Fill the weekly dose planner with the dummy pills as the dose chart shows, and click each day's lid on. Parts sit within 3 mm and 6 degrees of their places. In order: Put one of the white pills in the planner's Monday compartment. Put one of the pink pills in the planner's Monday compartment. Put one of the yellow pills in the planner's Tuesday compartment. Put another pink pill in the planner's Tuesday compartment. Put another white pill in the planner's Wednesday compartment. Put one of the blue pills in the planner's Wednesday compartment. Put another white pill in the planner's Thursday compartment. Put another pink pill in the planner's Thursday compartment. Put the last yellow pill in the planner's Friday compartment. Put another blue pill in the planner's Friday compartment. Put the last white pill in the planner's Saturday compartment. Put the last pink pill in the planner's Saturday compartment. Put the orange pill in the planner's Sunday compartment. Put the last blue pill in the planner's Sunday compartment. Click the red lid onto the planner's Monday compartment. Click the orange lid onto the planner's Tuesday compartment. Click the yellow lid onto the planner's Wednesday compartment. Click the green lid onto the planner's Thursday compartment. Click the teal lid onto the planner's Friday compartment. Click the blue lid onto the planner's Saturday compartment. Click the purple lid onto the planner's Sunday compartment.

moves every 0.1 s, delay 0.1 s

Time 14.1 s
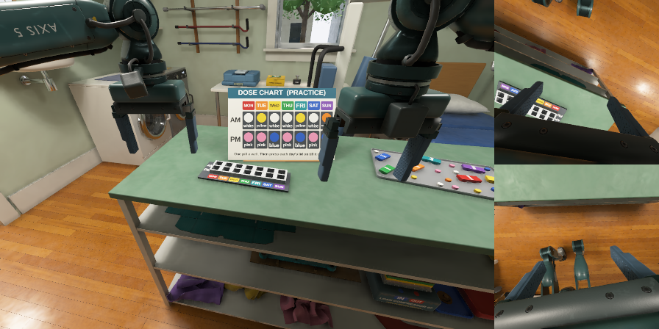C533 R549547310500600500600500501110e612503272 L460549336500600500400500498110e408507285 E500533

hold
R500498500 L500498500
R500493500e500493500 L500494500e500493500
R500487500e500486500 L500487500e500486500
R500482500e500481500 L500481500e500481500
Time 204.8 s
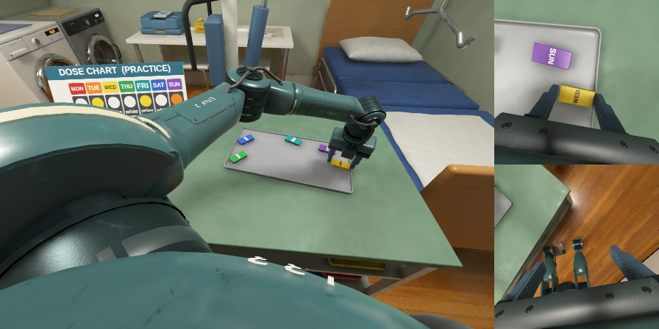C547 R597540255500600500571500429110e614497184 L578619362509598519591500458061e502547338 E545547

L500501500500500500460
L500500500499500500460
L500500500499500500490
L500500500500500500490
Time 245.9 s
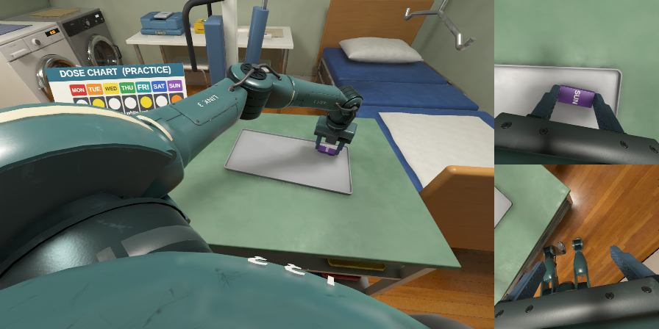C547 R597541255500600500571500429110e615497184 L572620380509598519590500457057e503545338 E545547

L500498500500500500490
L500489500
L498479500500499500500
L487474498500496500500
L474475495500492501500
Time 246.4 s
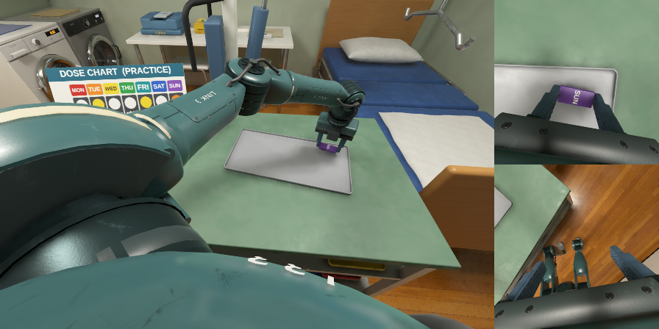C547 R597541255500600500571500429110e615497184 L571614380509598519591500458057e499541341 E545547

L461484493500488501500
L452493491499485500500
L447499490499484500500
L446500490499483500500
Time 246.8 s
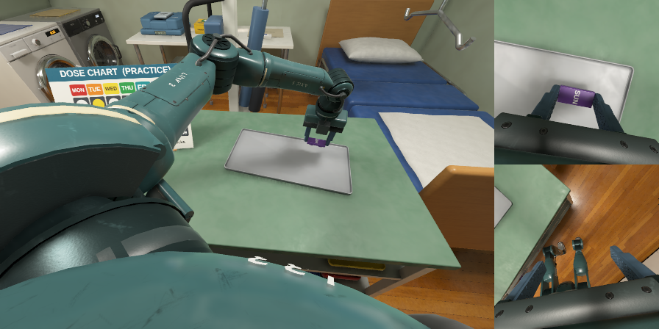C547 R597541255500600500571500429110e615497184 L554608376505598521597500476057e479534347 E545547

L446501490499483501500
L445501490500483501500e453492500
L445500490500483501500
L445500490499483500500
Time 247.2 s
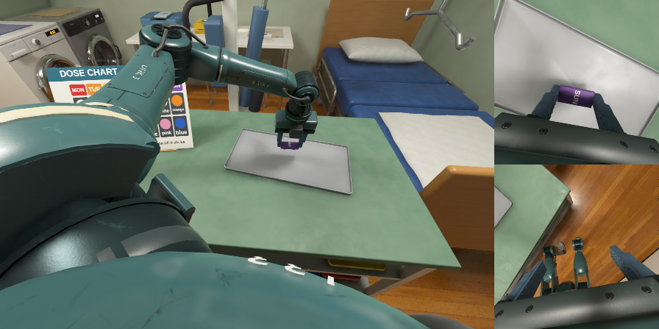C547 R597541255500600500571500429110e615497184 L530608371500598522600500501057e458531347 E545547

L445501490499483500500
L445501490499483501500
L446500490500483501500
L446500490500483501500
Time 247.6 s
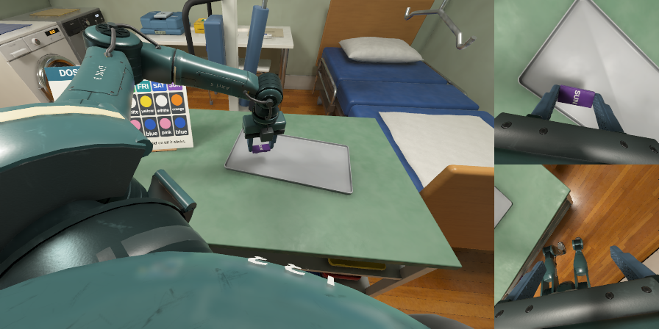C547 R597541255500600500571500429110e615497184 L507608367495598520597500526057e437533342 E545547

L446500490500483501500
L446500491500483500500
L446500491500483500500
L446501490499483500500
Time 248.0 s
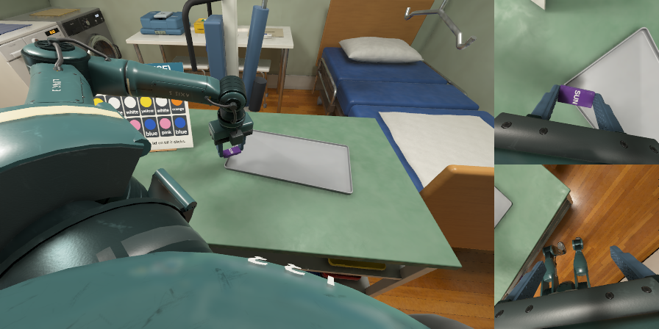C547 R597541255500600500571500429110e615497184 L483608362490598519587499550057e417537330 E545547

L447500490499483501500
L447500490500483501500
L446500490500483501500
L446500491500484500500e473512455
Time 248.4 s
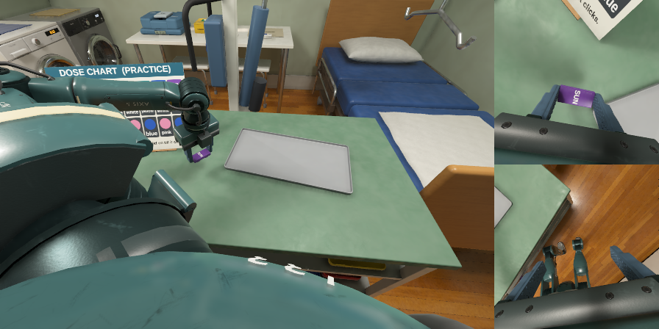C547 R597541255500600500571500429110e615497184 L460608357485598515571500570057e401540312 E545547

L446500491500484500500
L447501490500483500500
L446500490500483501500
L446500490500483501500e489504461
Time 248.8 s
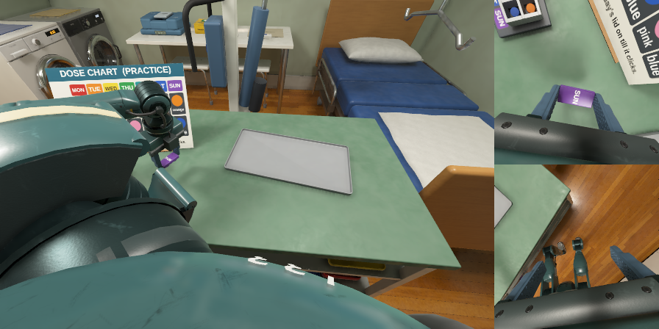C547 R597541255500600500571500430110e615497184 L436609353483598511551500586057e393544293 E545547

L446500491500483500500e492505463
L446500491500484500500e494502466
L450500491500485501500e496500472
L455500491500486501500e498501478
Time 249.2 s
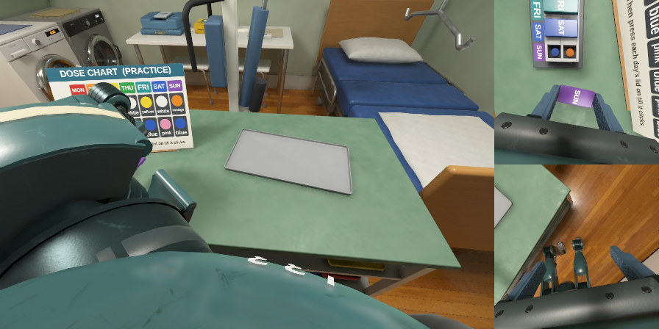C547 R597541255500600500571500429110e615497184 L413609348481598506528500596057e390546278 E545547

L464502493500489500500e499501484
L475504495500492500500e500502491
L487503498
hold
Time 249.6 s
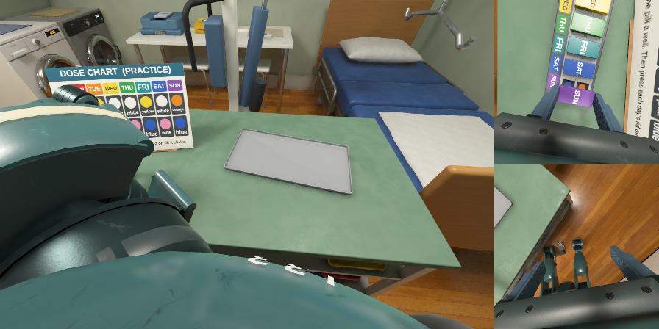C547 R597541255500600500571500429110e615497184 L399610345480598503514500599057e390546273 E545547

hold
L501500500500499500500
hold
L500500500500500500500
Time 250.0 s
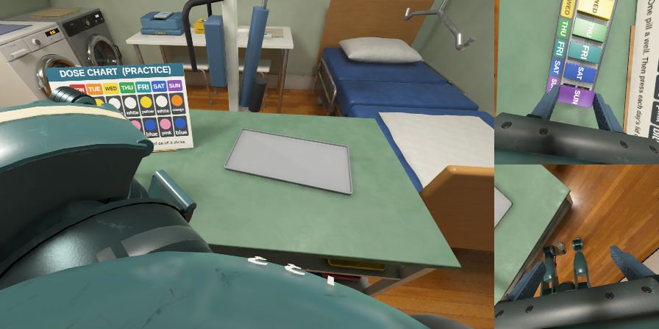C547 R597541255500600500571500429110e615497184 L399610345480598503513500599057e390546273 E545547

L500502500
L500510500
L501517500499500500500
L500515500
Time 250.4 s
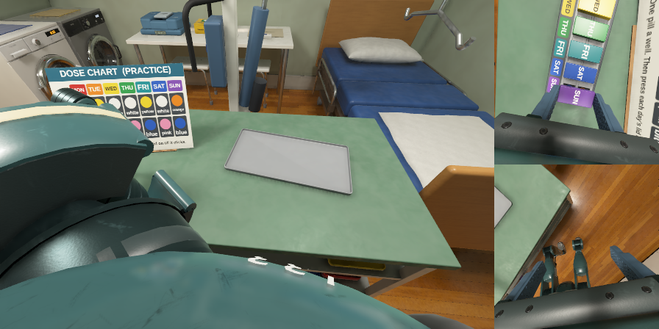C547 R597541255500600500571500429110e615497184 L399613345480598502513500599057e390546274 E545547

L500510500
L500509500
L500508500
L500507500
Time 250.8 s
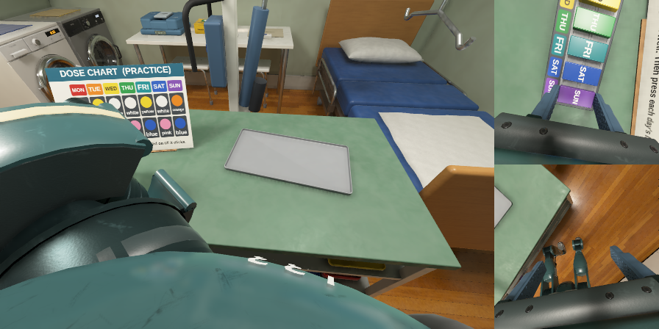C547 R597541255500600500571500429110e615497184 L399617346479598502513500599057e390547275 E545547

hold
hold
L500503500
L500500500
L500499500
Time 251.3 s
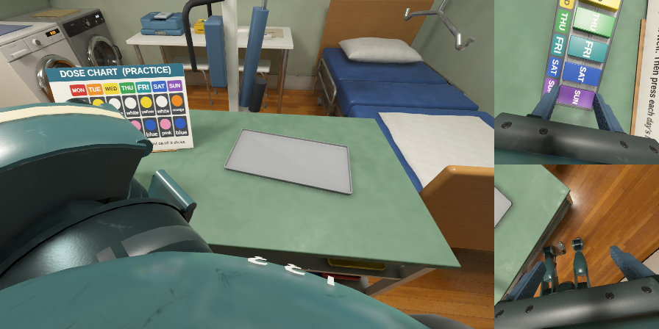C547 R597541255500600500571500429110e615497184 L399617345479598502513500599057e390547274 E545547

hold
hold
L500499500499501500511
Le500502499
hold
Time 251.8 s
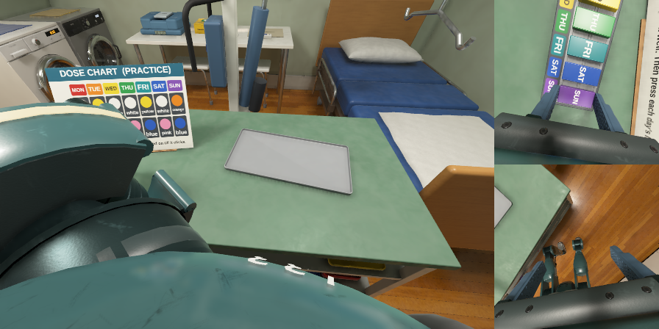C547 R597541255500600500571500429110e615497184 L399616345479598502514501599067e390547274 E545547

hold
L500494500
L501483500
L500480498
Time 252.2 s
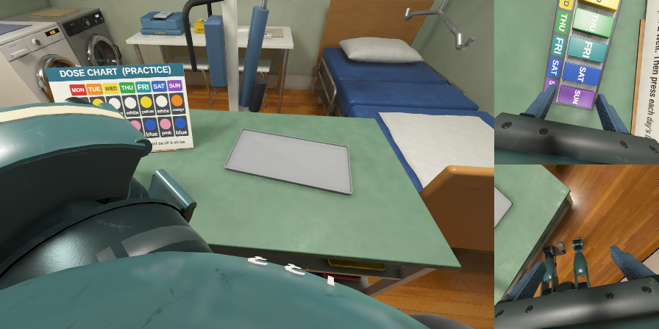C547 R597541255500600500571500429110e615497184 L399614345479598502514501599068e390546274 E545547

L499485494500500500503
L499480492e499498488
L499465490501500500500e500495487
L499456489e499490485
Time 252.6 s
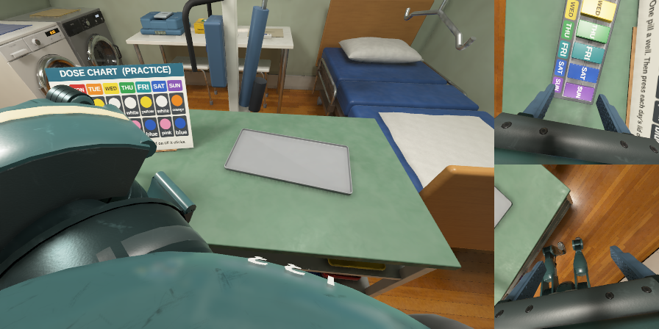C547 R597541255500600500571500429110e615497184 L399604343479598502514501599071e389544269 E545547

L499455489e500489491
L500462491e500493494
L500472493
L499484496
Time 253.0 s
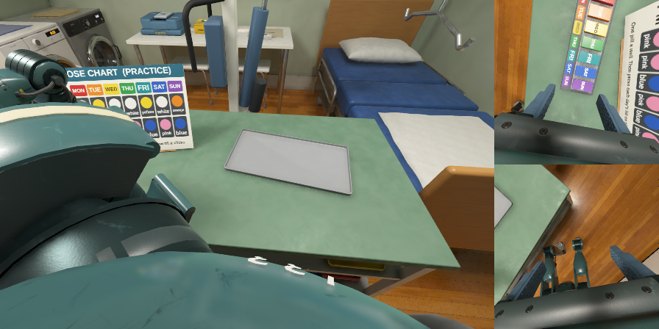C547 R597542255500600500571500429110e615497184 L399587338479598503514500599071e389541265 E545547

L499493499
hold
hold
hold
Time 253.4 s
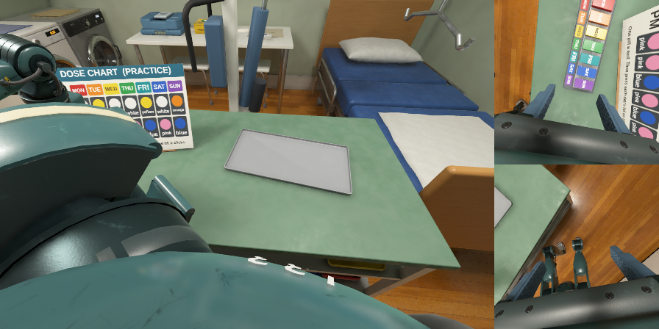C547 R597541255500600500571500429110e615497184 L398584338480598503514500599071e389540265 E545547

hold
hold
hold
hold
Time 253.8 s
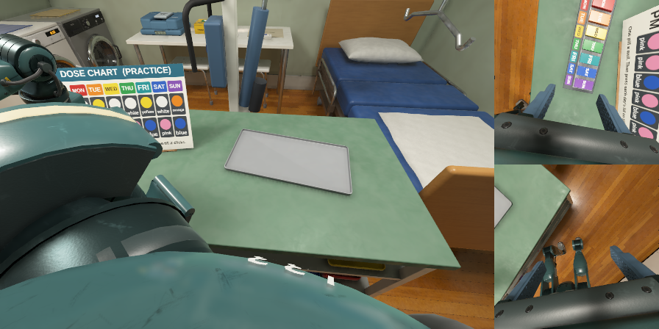C547 R597541255500600500571500429110e615497184 L398584338479598503514500599071e389540265 E545547

hold
hold
hold
hold
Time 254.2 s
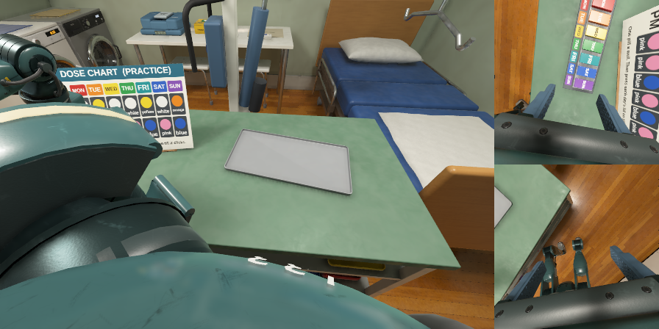C547 R597541255500600500571500429110e615497184 L398584338479598503514500599071e389540265 E545547

done
